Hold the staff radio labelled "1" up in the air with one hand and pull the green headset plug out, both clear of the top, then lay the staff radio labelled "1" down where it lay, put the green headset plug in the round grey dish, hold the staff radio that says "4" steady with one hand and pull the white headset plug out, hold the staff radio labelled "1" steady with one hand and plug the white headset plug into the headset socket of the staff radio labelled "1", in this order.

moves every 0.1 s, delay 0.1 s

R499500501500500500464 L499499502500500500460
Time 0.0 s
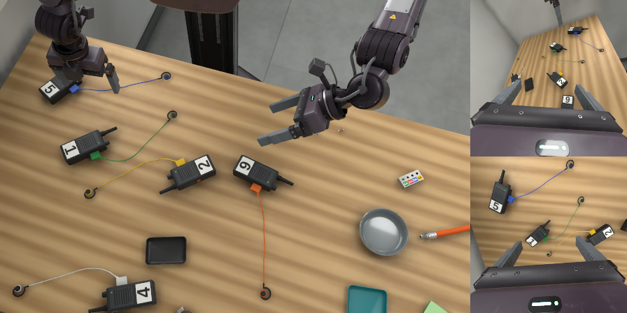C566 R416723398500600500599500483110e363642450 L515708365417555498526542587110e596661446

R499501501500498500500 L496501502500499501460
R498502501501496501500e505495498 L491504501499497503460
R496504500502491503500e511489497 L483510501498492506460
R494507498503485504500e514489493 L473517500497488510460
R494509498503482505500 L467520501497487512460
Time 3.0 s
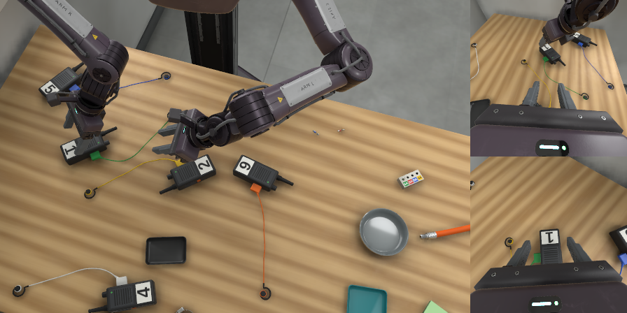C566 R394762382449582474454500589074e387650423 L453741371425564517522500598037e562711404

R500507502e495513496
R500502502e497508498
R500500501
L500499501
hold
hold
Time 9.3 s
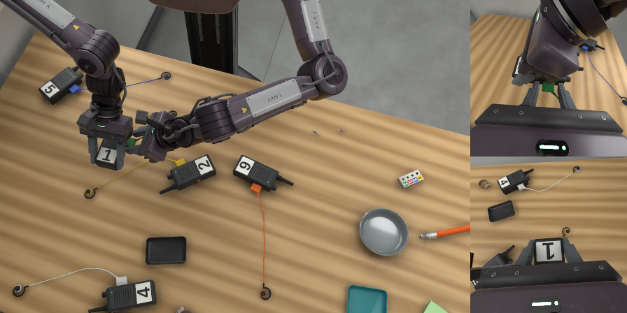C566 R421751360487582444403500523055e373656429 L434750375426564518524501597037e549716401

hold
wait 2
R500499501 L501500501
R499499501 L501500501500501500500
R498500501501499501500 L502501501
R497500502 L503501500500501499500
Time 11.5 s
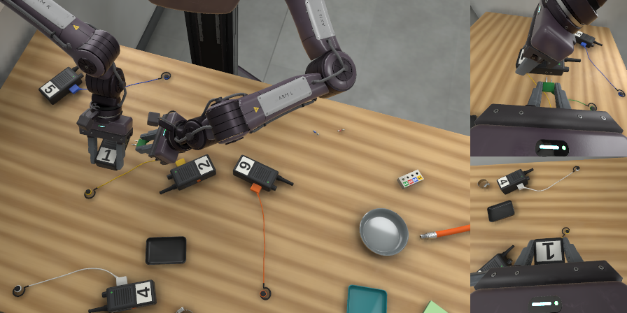C566 R421751360487582444403500523055e373657428 L441749373426565518524501597024e553715402

hold
hold
R499499502 L506498500
R497500503500502500500 L514496498
R491502506500506500500 L526494495
R485505509500511500500 L535491494500498500500
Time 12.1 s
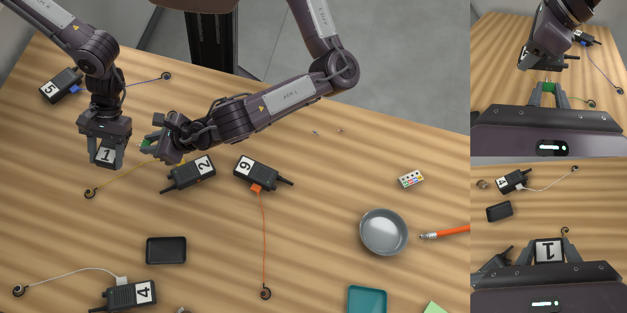C566 R419752361485582445404500527055e373657429 L447748372426565518524501597024e558714403

R476509513500517500500 L537483496500495500500
R470512516500521500500 L536476499500493499500
R466512518500524500500e503506495 L536468502501489498500
R464513519500525500500e503506495 L536462504501485497500
R465513520500525500500 L538459505500484497500
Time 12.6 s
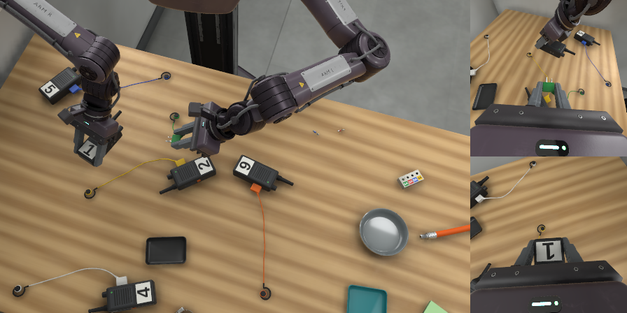C566 R403759369465582455422501562055e373660427 L468733371426567504505500600024e575707412

R465513520500524500500 L538458505500484498500
R468512518501522500500 L532460504500487498500e524474517
R473512516501519500500 L524462503500490498500e516474511
R481515512500514500500 L514461502500494499500e508476504
R488518507500509500500 L509461500500496500500e502477497
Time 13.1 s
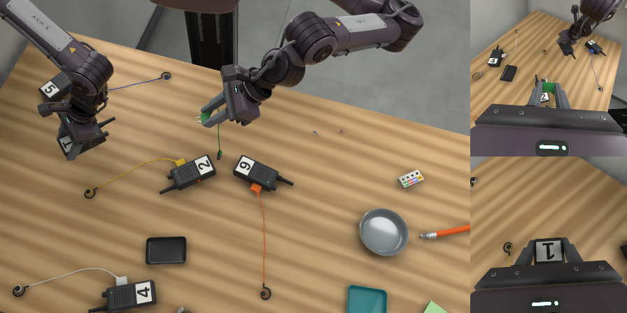C566 R387767378450582472451500587055e371666427 L484711373429569487483501598024e588693421

R495519503 L514469495500495500500e504480501
R499517502500501500500 L523478489500492500500e508485509
R501514502 L536488483500487501500
R501511501500500500520 L547496478499483501500
R501506501 L553499475499481501500
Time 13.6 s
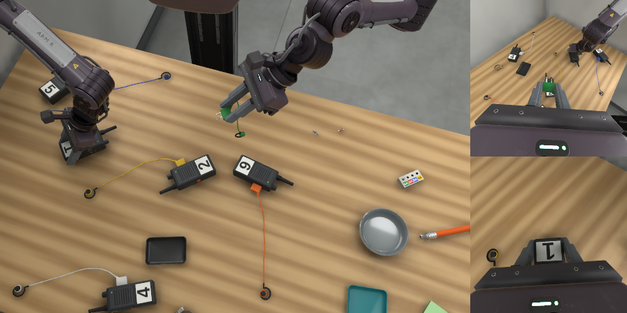C566 R386776378449582474455500589055e373671424 L500701365433569473463500593024e594686431

R500503501 L556500474499480500500
L556500473499479500500
L556499472499479500500
L556499473499479500500
L556499474498479501500
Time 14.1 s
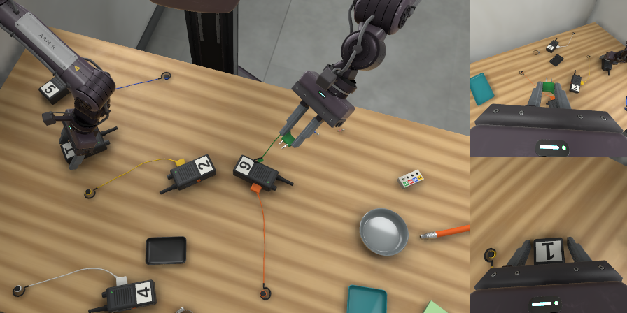C566 R386777378449582474455500589075e373672424 L532701349448568448430501572024e600681447

R500499502 L557499474498479501500
R501498502 L558499475499479500500
R503494502 L557499475499480500500
R505489504 L557499474499480500500
R509481506e506486499 L557499475499479500500
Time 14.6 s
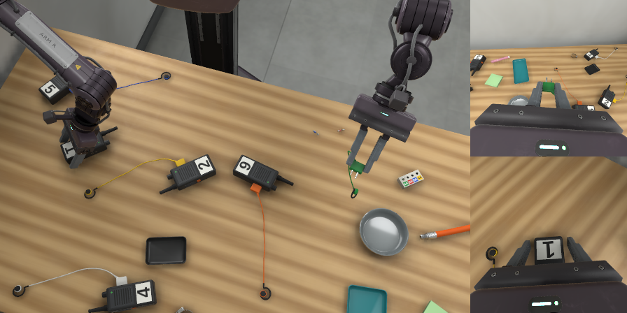C566 R388774379449582474455500589075e373671424 L565701334471566431408501539024e601679451

R511473507e511475499 L556499476499479500500
R511463507e512465503 L554499477499480501500
R509456506e514456508 L549499480499482500500
R505458505500500500500e513458511 L536499485499487500500
R503466504e511467511 L523498490499491500500
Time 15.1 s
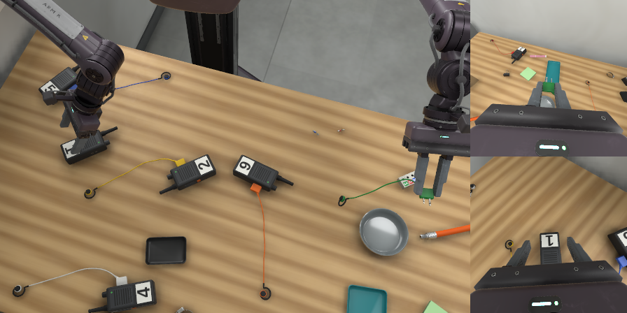C566 R393754382449582474454500589075e379651427 L593701322495565424400499506024e600682445

R501479503e509479507 L510498496499495499500
R500491502e508489503 L501498499
Re506496500
hold
hold
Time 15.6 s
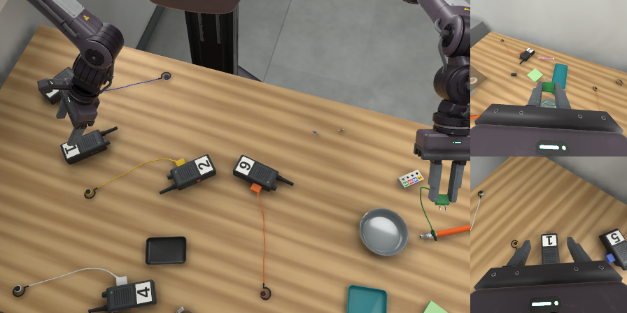C566 R394749383449582474454500589075e382644430 L596701321499564423400500502024e599683443

R499499501
hold
L499499502
L499499502
hold
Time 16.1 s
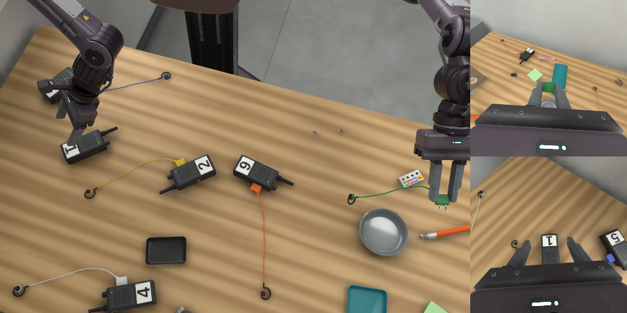C566 R394749382449582474454500589075e382644430 L596701321499564423400500502024e599683443

hold
hold
hold
hold
hold
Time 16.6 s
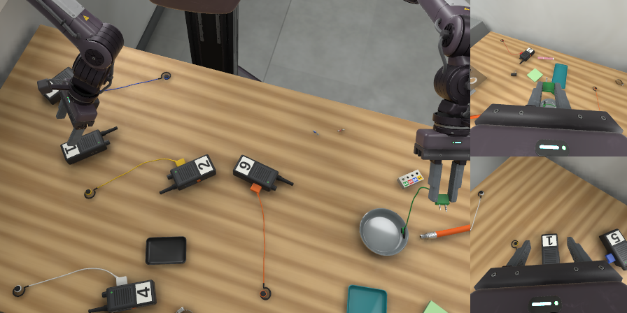C566 R394749382449582474455500589075e382644430 L596701321499564423400500502024e599683443

hold
hold
hold
hold
hold
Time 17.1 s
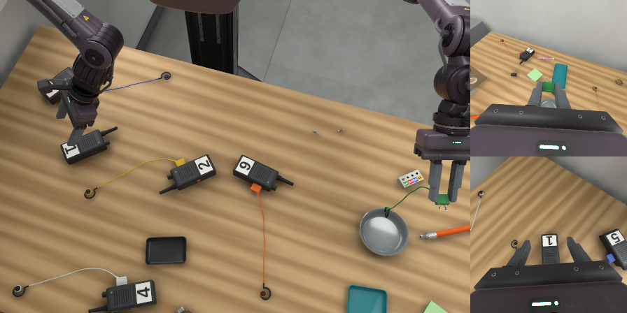C566 R394749382449582474454500589075e382644430 L596701321499564423400500502024e599683443

hold
hold
L499499502
hold
hold
